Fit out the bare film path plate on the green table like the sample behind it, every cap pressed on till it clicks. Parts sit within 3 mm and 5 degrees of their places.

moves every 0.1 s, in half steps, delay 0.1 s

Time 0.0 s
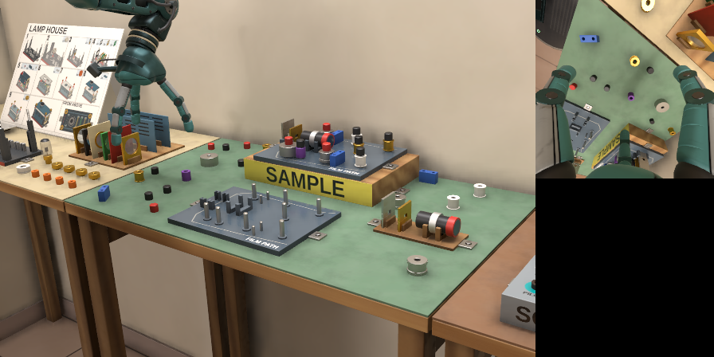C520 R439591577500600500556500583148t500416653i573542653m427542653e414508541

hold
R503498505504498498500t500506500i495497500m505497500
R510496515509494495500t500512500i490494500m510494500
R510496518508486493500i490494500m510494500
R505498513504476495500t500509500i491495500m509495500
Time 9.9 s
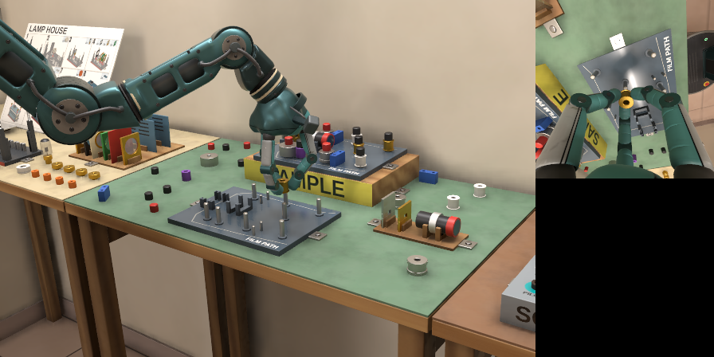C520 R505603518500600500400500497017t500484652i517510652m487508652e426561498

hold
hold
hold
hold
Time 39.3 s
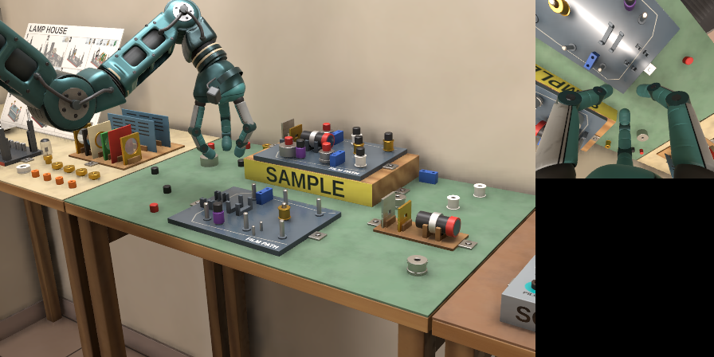C520 R477595552502600499414502551041t500471653i525514653m475514652e417562519

R440482540499486503500
R454496532499488503500
R473510517
R489516508500496500500
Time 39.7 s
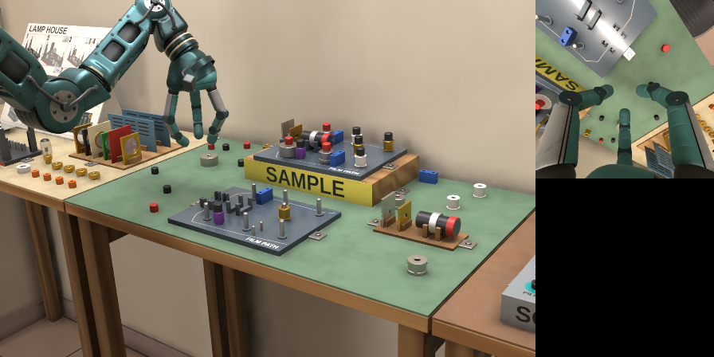C520 R465592559501600499410501543040t500472653i525514653m475514652e410564523

R498514501
R500506500
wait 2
B500500498
B500500490
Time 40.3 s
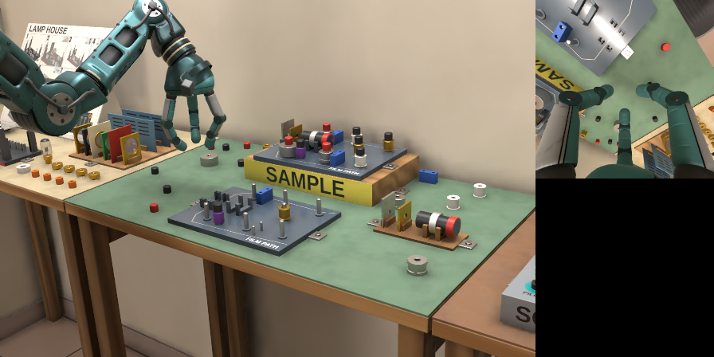C520 R464594560501600499409501542040t500472653i524514653m475514652e409564522

B500500479
R502500499 B500500467
B500500456
B500500447
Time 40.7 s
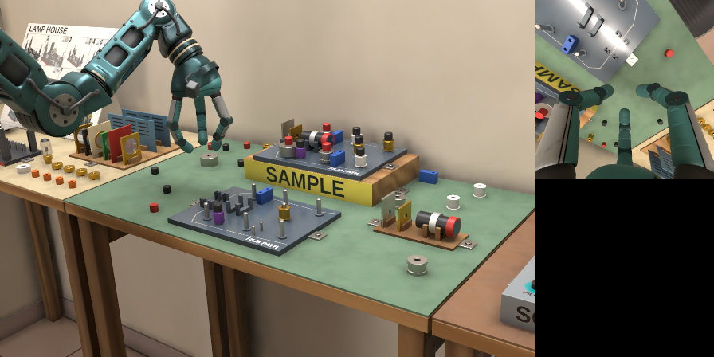C520 R469594555501600499412501547040t500472653i524514653m475514652e412564520

R501500497 B500500439
B500500432
R501500497 B500500426
B500500422
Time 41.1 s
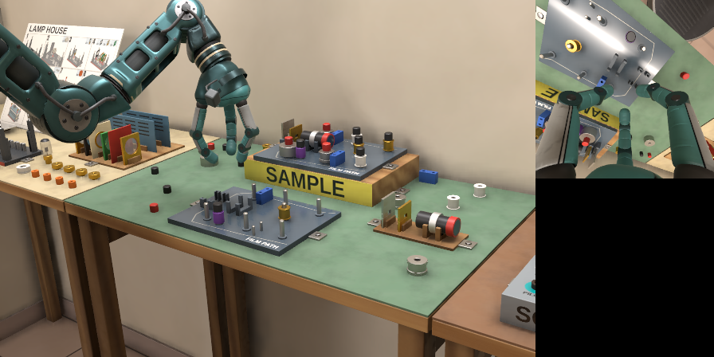C520 R483594535501600499421501561040t500472653i524514653m475514652e420565511

B500500419
B500500417
B500500418
B500500421
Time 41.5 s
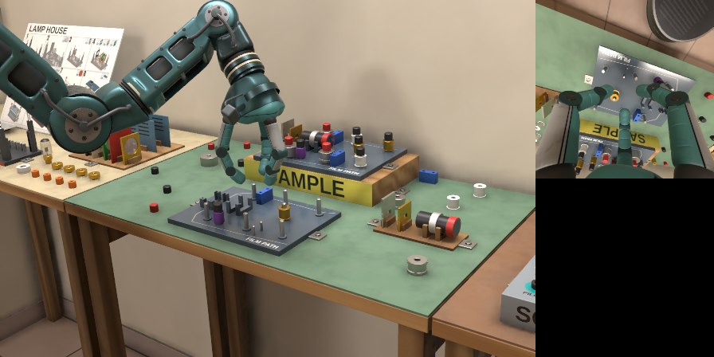C520 R496594505500600499438501578040t500472653i524514653m475514652e429565496

R500498500500502500500 B500500424
B500500428
B500500436
B500500444
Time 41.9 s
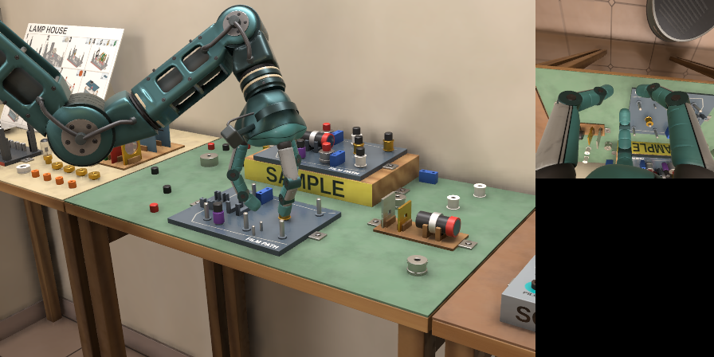C520 R501594478500600499455501589040t500472653i524514653m475514652e435564481

R499500503 B500500453
B500500462
R499500503500498500500 B500500473
B500500484
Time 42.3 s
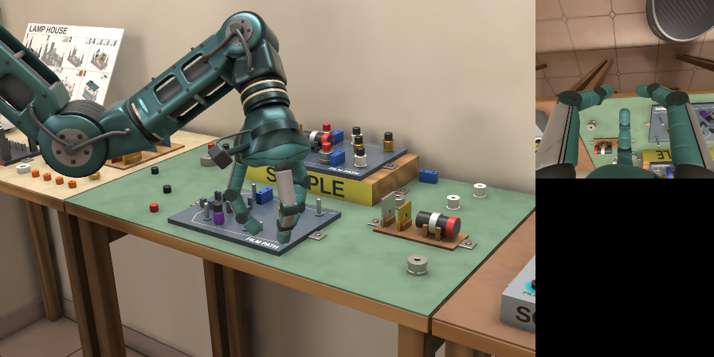C520 R501594455500600499471501596040t500472653i524514653m475514652e436564471

R501500502 B502500495
B509500500
B520500501
B532500499
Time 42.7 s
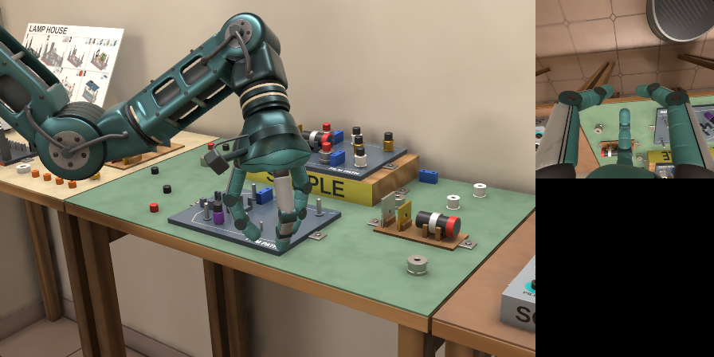C520 R501593451500600499473501596040t500472653i524514653m475514652e438564469

B543500498
B553500498
B560500498
B565500497
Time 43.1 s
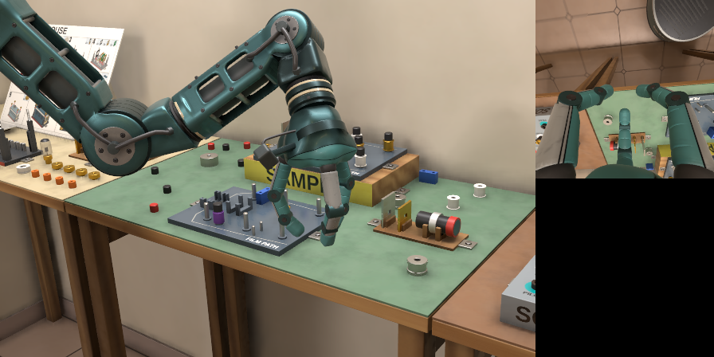C520 R518593453500600499473501596040t500472653i524514653m475514652e454564470

B567500497
B567500497
B566500497
B562500497
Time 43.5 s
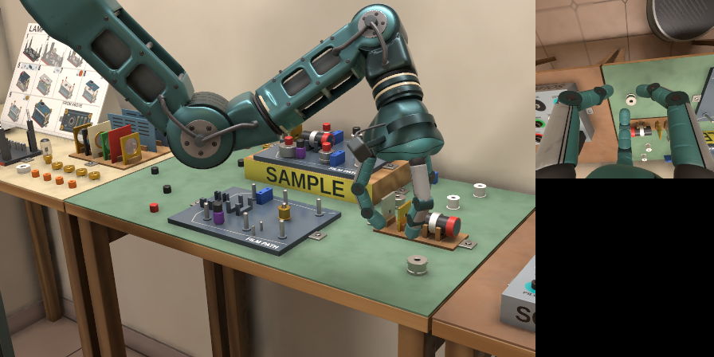C520 R546594455500600499473501596040t500472653i524514653m475514652e482564473

B555500497
B546500498
B536500498
B526500499
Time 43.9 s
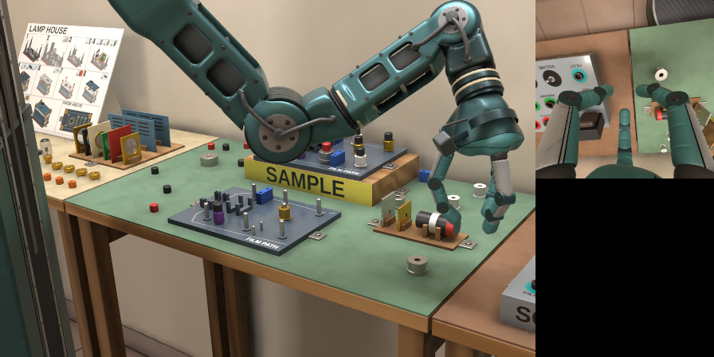C520 R570594457499600499474501597040t500472653i524514653m475514652e505564475

B514500500
R496498500 B504500504
B499500515
B499500530
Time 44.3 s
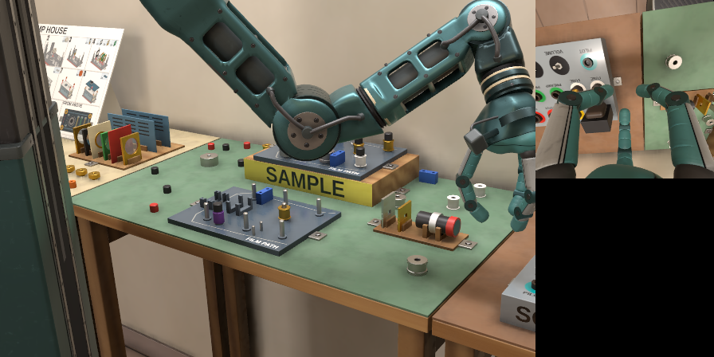C520 R577594457499600499474501597040t500472653i524514653m475514652e513564476

R499498503 B500500545
R503502505 B500500557
B500500567
R499500503 B500500573
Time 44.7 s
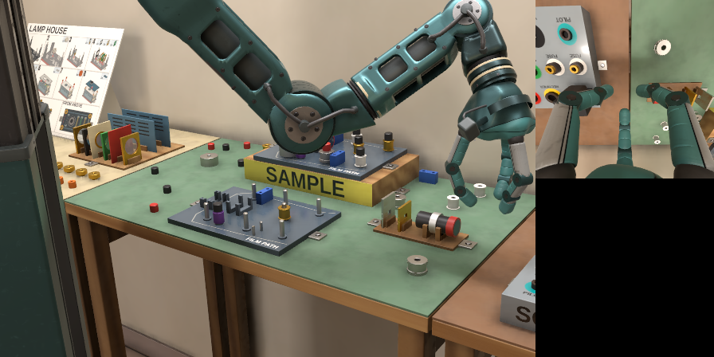C520 R577594473500600499463501593040t500472653i524514653m475514652e511564484

B500500576
B500500575
B500500572
B500500566
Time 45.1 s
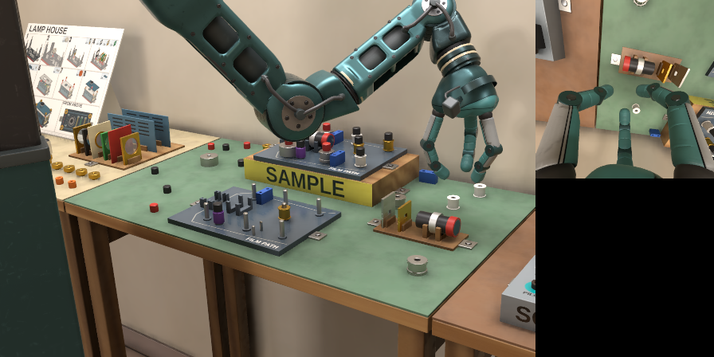C520 R574594504500600499444501583040t500472653i524514653m475514652e508564500

B500500557
B500500546
B500500533
R501500497 B500500518
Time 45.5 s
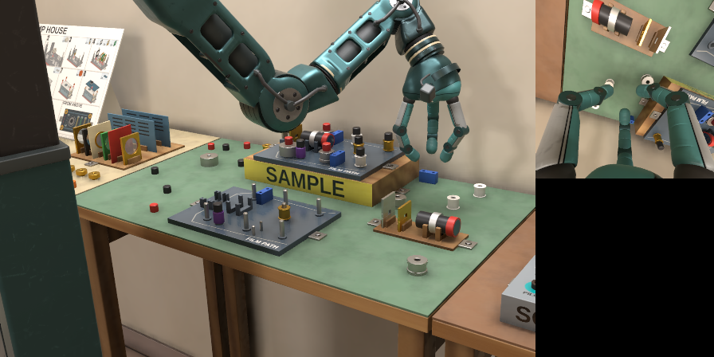C520 R567594526500600499431501572040t500472653i524514653m475514652e502564511

R503500496
R503500496
hold
hold
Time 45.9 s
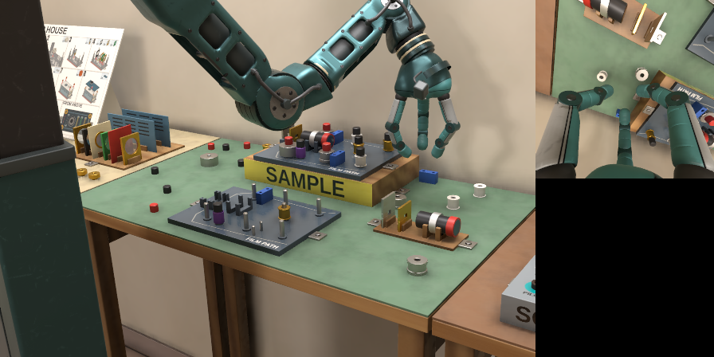C520 R566594530500600499428501570040t500472653i524514653m475514652e501564513

hold
R495490507500496500500
R488478516500492500500
R471472539500484500500
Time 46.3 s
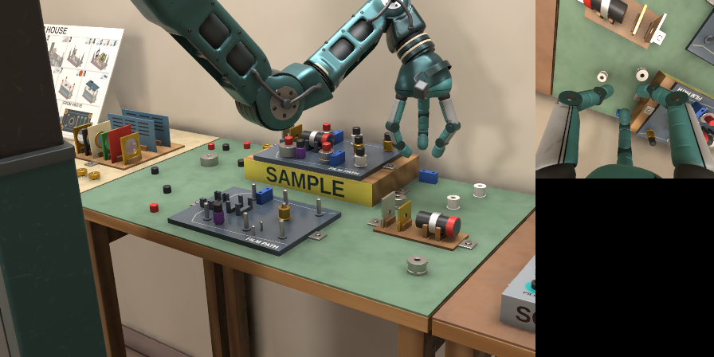C520 R565593530500600499428501569040t500472653i524514653m475514652e501564513

R452472562500480500500
R436476580500478500500
R432480589500478500500
R430484590501478502500
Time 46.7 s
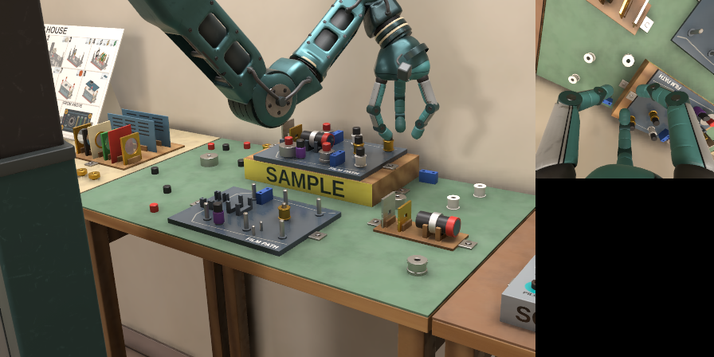C520 R556587542501600499420501559040t500472653i524514653m475514652e497565518

R431486592501478502500
R431490592501478502500
R430494593501480502500
R429498591500480500500
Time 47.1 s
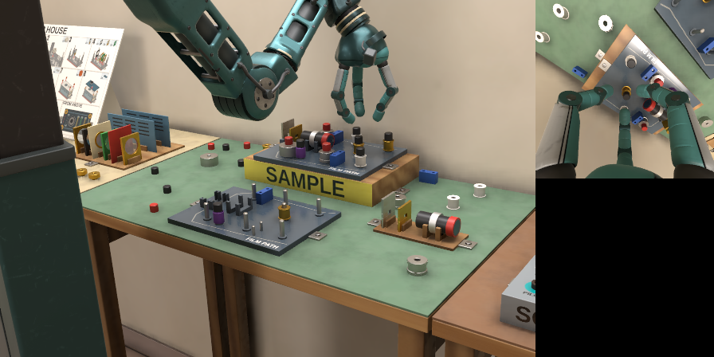C520 R542584561501600499411501546040t500472653i524514653m475514652e490564527

R429500591500480500500
R430504593501480502500
R431506592501480502500
R432512589501480502500
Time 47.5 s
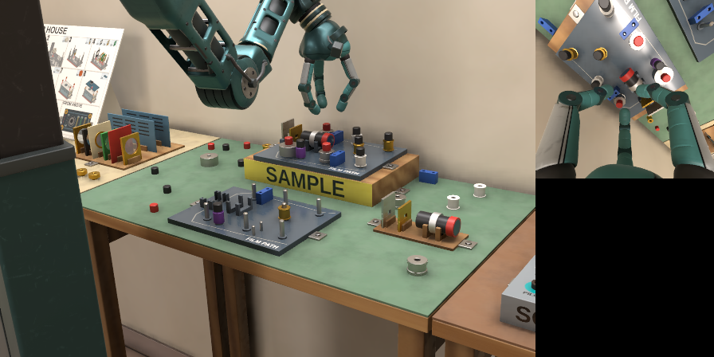C520 R528584577501600499406501534040t500472653i524514653m475514652e483561536

R432516589503480501500
R430524590503478501500
R432532589502478499500
R437544582500480500500
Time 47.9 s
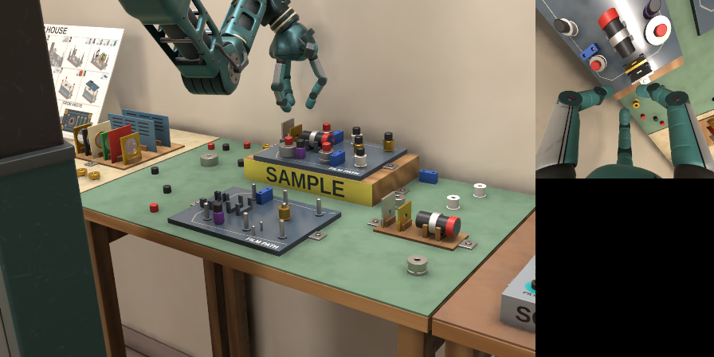C520 R512588599500600499402500518040t500472653i524514653m475514652e475556545

R442552574501480502500
R453562560503482501500
R467566545503486501500
R482562526503490501500
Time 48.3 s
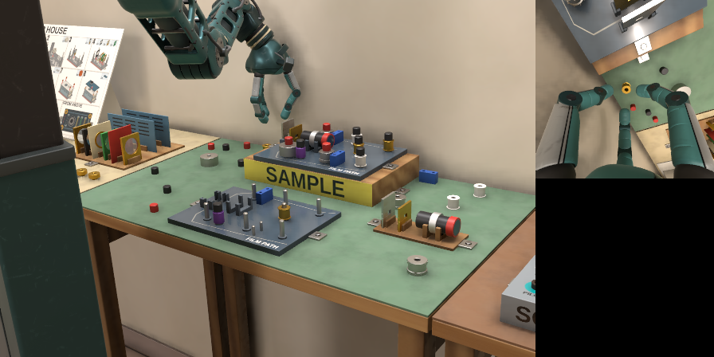C520 R501597613500600499400500505040t500472653i524514653m475514652e469551551

R492552514503492501500
R497538504
R500522500
R500510500
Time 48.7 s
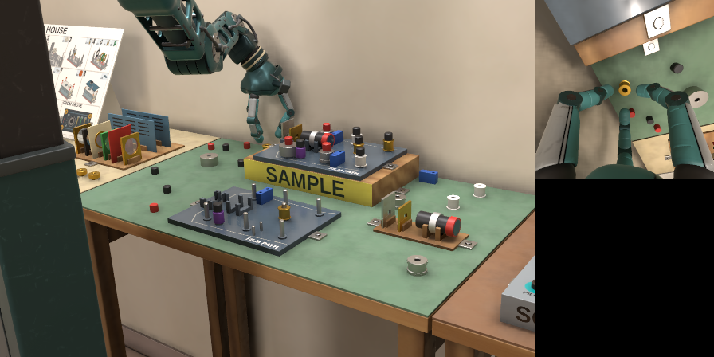C520 R497610618499600500400499497040t500472653i524514653m475514652e468549553

hold
hold
hold
R502508499t500506500i495497500m504498500
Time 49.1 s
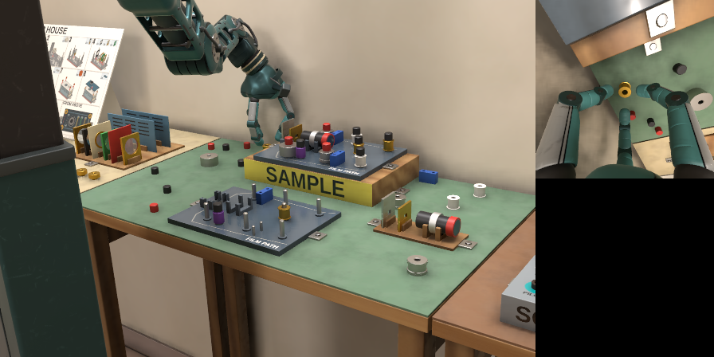C520 R497611618500600500400500497040t500472653i524514653m475514652e468549553

R501516497
R501522497t500506500m504498500
R501524497t500506500i495497500m504497500
R502522499t500506500i495497500m504498500
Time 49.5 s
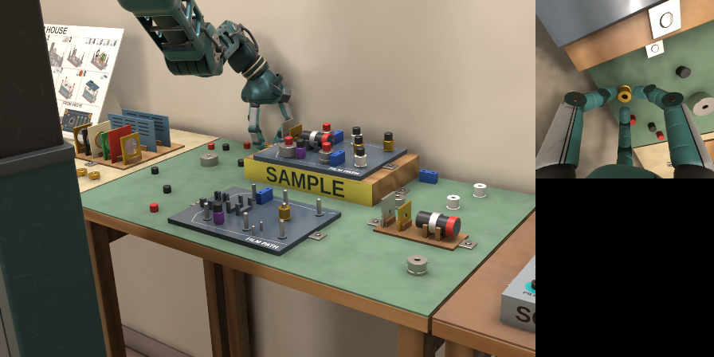C520 R497615618500600500400500497030t500478653i520511653m479512652e468550553

R501514502t500506500i495497500m504497500
R500506500t500506500i495497500m504497500
Rt500506500i495497500m504497500
Rt500502499i498499499m501500499
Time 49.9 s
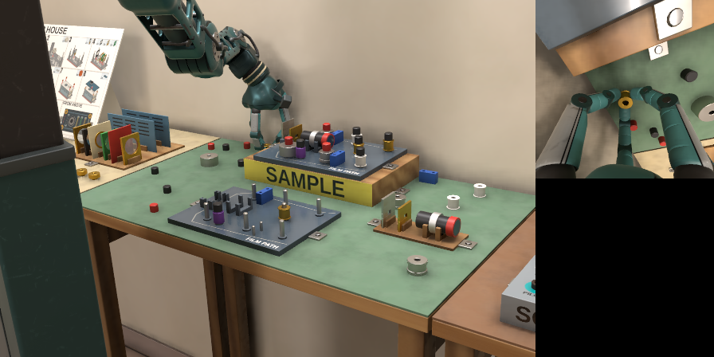C520 R497617618500600500400500498019t500484653i516509653m483510653e468549553

R500502500t500504497i494497496m505497497
Rt500507496i490494494m510495495
Rt500510495i487493493m512493494
R500498500t500509496
R499484498
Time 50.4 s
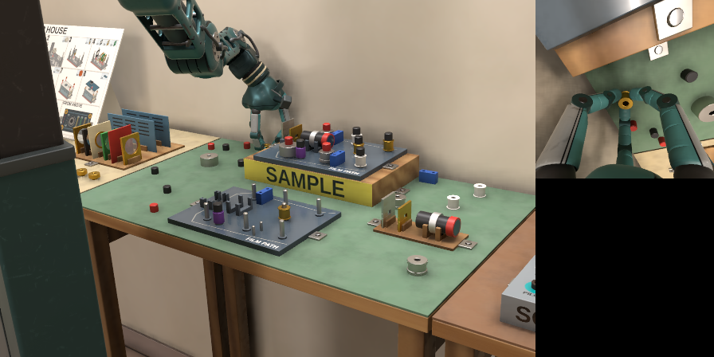C520 R497617618500600500400500497017t500485652i515508652m484509652e468549553

R498468492
R492452473
R486444449
R481446424
